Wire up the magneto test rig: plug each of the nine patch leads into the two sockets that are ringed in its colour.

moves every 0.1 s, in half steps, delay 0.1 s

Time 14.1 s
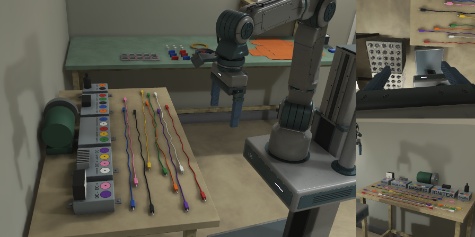C529 R535613456500600500468500595110e602551514

hold
B500500498
B500500493
B500500485
B500500476
R499500502 B499500468
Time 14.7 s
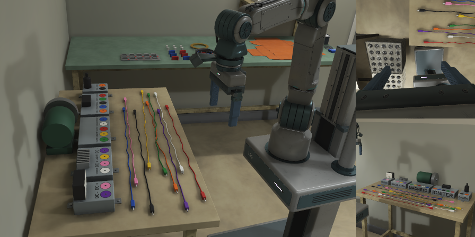C529 R533613458500600500470500595110e601551515

B499500461
B499500454
B500500448
R498500501 B500500442
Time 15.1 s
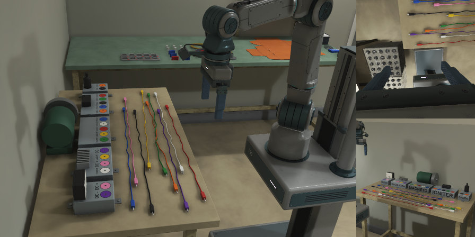C529 R526613470500600500481500598110e599551519

B499500437
B499500431
B499500426
B499500422
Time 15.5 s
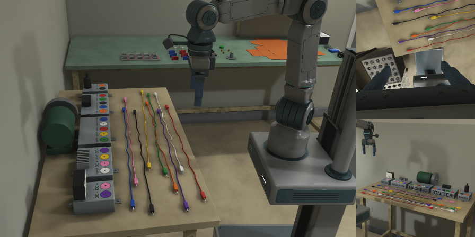C529 R516613490500600500499500600110e597551524

B499500419
B499500415
B499500413
R500500503 B499500411
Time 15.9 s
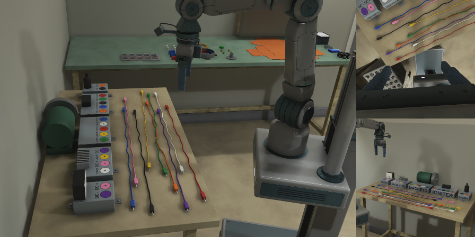C529 R509613516500600500523500597110e596551531

B499500410
B498500410
B498500410
B499500412
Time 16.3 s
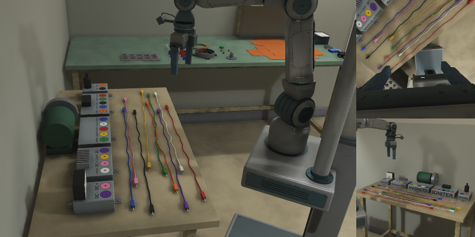C529 R509613547500600500547500589110e597551539

B499500413
B499500416
B499500419
B499500424
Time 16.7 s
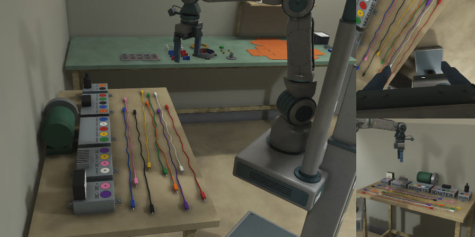C529 R516613575500600500567500575110e600551546

R498500500 B499500428
B499500433
B499500438
B499500445
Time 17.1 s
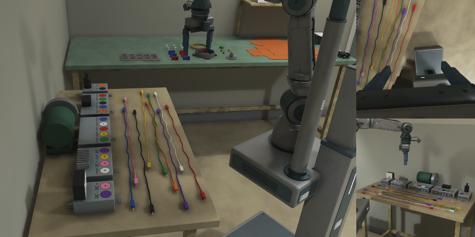C529 R527613596500600500580500560110e603551551

B499500452
R500500498 B500500459
B500500465
B500500472
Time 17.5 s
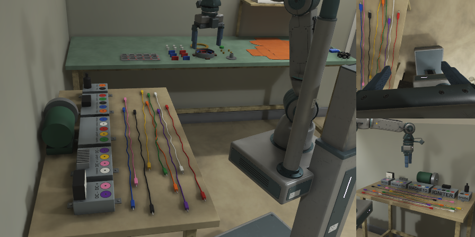C529 R537613609500600500588500548110e605551554

B499500480
B500500488
R498500498
B509500499
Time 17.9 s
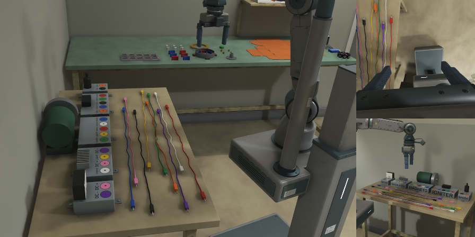C529 R541613613500600500590500543110e606551555

B521500499
B537500497
R499502506 B549500495
B558500493
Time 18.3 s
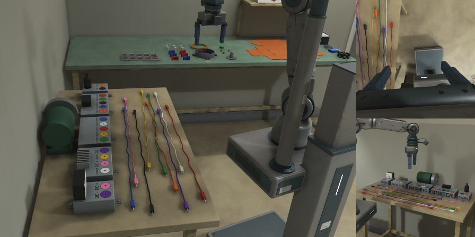C529 R537613623500600500590500543110e601551567

B562499493
B563499493
B560500494
B553500496
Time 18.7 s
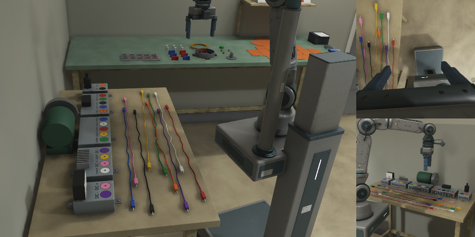C529 R528613648500600500591500541110e591551590

B542500496
B528500496
B513500498
B503500502
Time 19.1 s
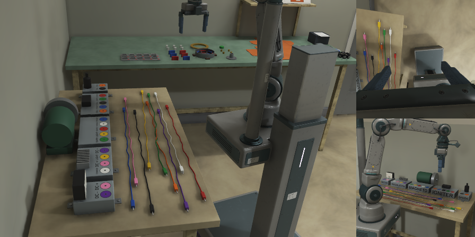C529 R522613664500600500592500540110e586551603

B499500509
B499500518
B500500527
R500500498 B500500535
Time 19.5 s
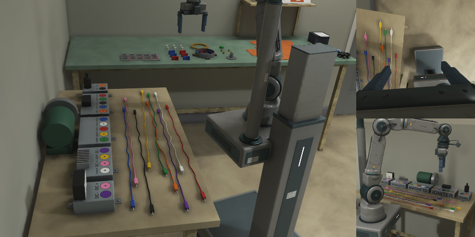C529 R520613661500600500590500543110e585551601

B500500542
B500500548
B500500554
B500500561
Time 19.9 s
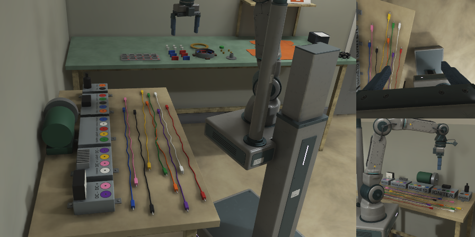C529 R511613649500600500584500554110e582551598

R500500498 B500500567
B500500572
B500500576
B500500580
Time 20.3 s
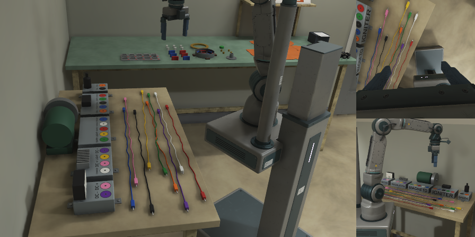C529 R499613629500600500573500569110e579551593

B500500584
B500500586
B500500588
B499500589
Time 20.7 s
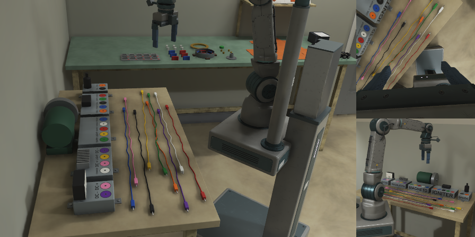C529 R490613602500600500554500584110e577551586

B499500590
R501498498 B500500589
B500500588
B500500586
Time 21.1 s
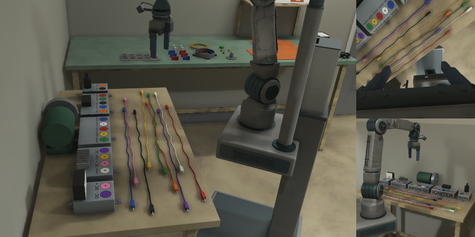C529 R489612572500600500531500595110e576551578

R500500500 B500500583
B500500579
B500500575
B500500570
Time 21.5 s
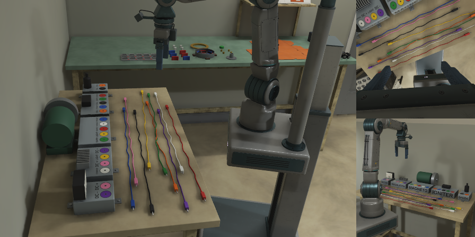C529 R493613544500600500508500600110e577551571

B500500565
R499500503 B499500559
B499500553
B500500545
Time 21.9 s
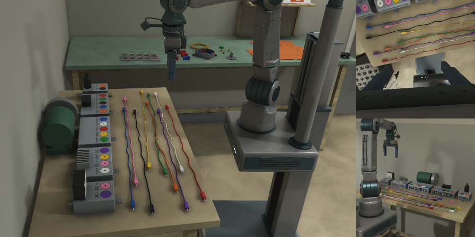C529 R502613524500600500490500600110e580551566

B500500538
B500500530
B500500523
B500500515
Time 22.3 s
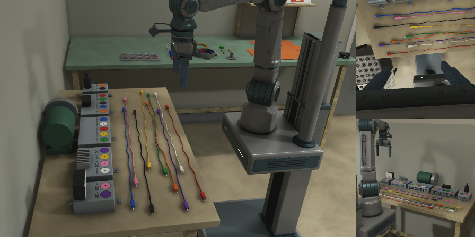C529 R508612514500600500480500598110e581551563

R496500501 B500500507
R499500503
hold
hold
